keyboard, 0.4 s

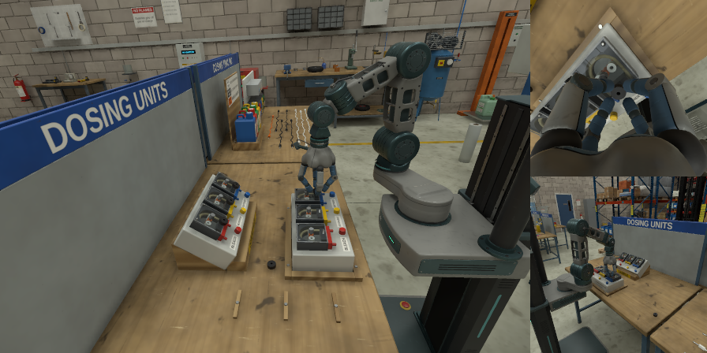R 159 478 813, 0 100 0, 100 0 -4, 28, tips 0 -23 158, 23 0 157, 0 24 158, -23 0 158. Base. Camera 612, -2 46 89, 100 5 0

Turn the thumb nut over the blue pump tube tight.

> a1 f2 e16 x21 thumb 0 4 -2 index -6 0 -3 middle 0 -7 -4 ring 6 0 -3
